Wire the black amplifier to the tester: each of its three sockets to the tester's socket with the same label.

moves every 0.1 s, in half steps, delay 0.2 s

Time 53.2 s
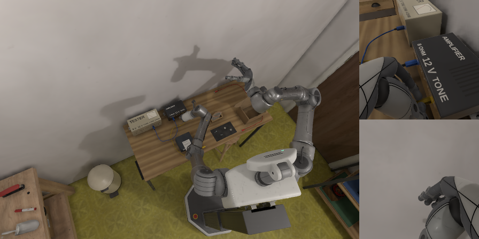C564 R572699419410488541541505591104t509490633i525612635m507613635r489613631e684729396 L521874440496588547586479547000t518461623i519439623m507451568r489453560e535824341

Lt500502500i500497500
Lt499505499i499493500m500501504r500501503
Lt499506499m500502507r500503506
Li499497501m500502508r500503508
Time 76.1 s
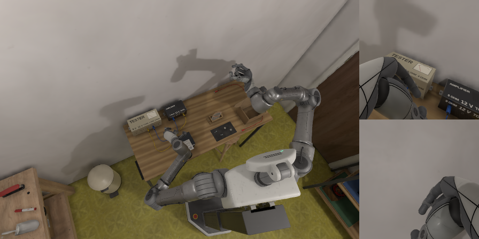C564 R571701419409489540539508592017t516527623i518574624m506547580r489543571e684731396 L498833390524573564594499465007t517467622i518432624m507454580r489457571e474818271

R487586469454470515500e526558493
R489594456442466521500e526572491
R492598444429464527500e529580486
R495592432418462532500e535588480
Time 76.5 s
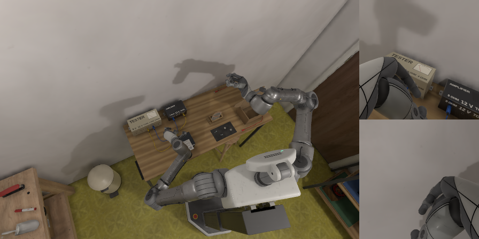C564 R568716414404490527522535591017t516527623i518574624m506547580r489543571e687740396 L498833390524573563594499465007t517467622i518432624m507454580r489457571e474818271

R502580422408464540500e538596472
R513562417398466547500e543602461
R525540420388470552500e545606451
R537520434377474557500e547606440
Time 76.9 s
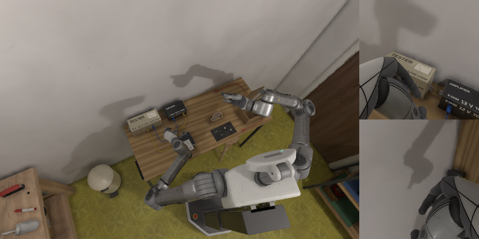C564 R566735400403477512487581557017t516527623i518574624m506547580r489543571e693759392 L498833390524573563594499465007t517467622i518432624m507454580r489457571e474818271

R550500454369480562500e550608430
R562488484364486565500e548606419
R576486515359492569500e544604406
R590498549355500571500e542602395
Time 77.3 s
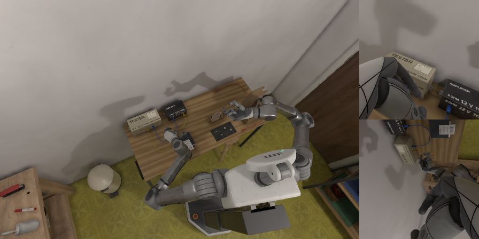C564 R574740387416455528447580471017t516527623i518574624m506547580r489543571e703780380 L498833390524573563594499465007t517467622i518432624m507454580r489457571e474818271

R606518576353506572500e537598385
R615546594355512571500
R622582602358518571500
R627616598360526568500
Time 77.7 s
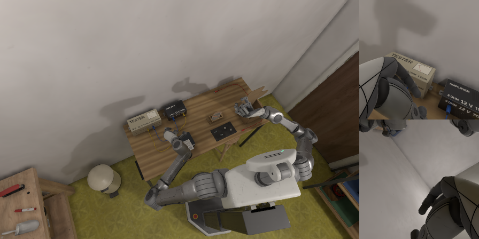C564 R593740399436473572429485431017t516527623i518574624m506547580r489543571e714798359 L498833390524573563594499465007t517467622i518432624m507454580r489457571e474818271

R630648583364530565500e526548375
R627672559372536561500e518542377
R620688530381538555500e516530383
R610690502390540549500e515516392
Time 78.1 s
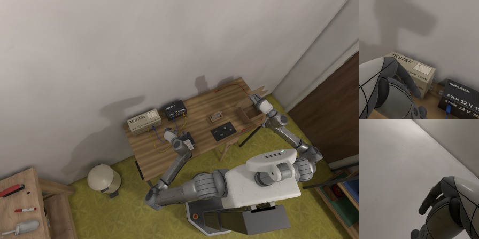C564 R620766419448529580452412501017t516527623i518574624m506547580r489543571e722810334 L498833390524573563594499465007t517467622i518432624m507454580r489457571e474818271

R598684477399540543500
R583670455408538537500
R571650442419536530500
R558628435429532522500e506494434
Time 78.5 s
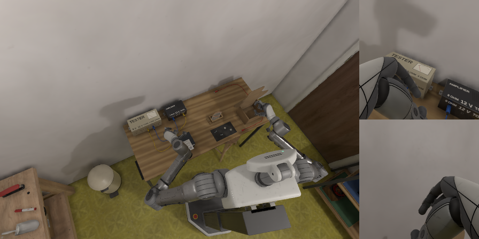C564 R644807420447567552494436576017t516527623i518574624m506547580r489543571e726814310 L498833390524573563594499465007t517467622i518432624m507454580r489457571e474818271

R545604436443526517500e504494447
R532578445456520511500e504492462
R522554457468514508500e505494475
R513528473481508504500e503496488
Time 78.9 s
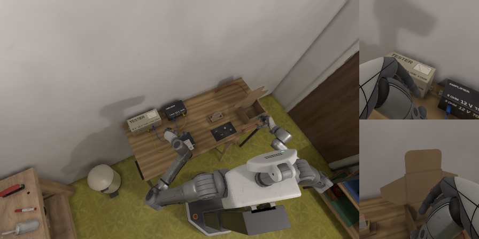C564 R656836407441576527523484596017t516527623i518574624m506547580r489543571e727812294 L498833390524573564594499465007t517467622i518432624m507454580r489457571e474818271

R506510487e502498497
hold
hold
R500498500500500500500
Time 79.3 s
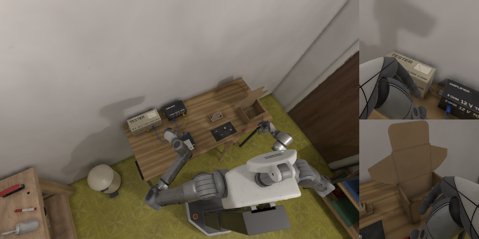C564 R659844400440577519530500595017t516527623i518574624m506547580r489543571e728812290 L498833390524573563594499465007t517467622i518432624m507454580r489457571e474818271

hold
R498506499
R496518502
R493536510
R490556518
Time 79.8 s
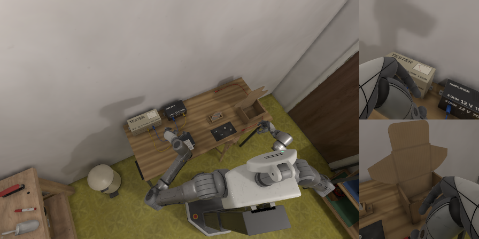C564 R659844401440578519530500595017t516527623i518574624m506547580r489543571e727812291 L498833390524573563594499465007t517467622i518432624m507454580r489457571e474818271

R489568519
R487570520
R489562517
R492546512
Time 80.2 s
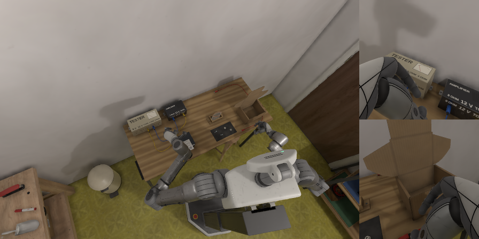C564 R657856404440578518530500596017t516527623i518574624m506547580r489543571e722818292 L498833390524573563594499465007t517467622i518432624m507454580r489457571e474818271

R497526505
R500510500
hold
hold
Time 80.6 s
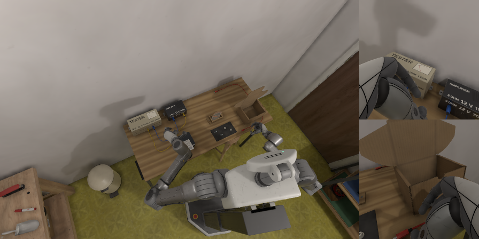C564 R655866407440578519530500596017t516527623i518574624m506547580r489543571e716823293 L498833390524573563594499465007t517467622i518432624m507454580r489457571e474818271

hold
hold
R498498499
hold
R498498499
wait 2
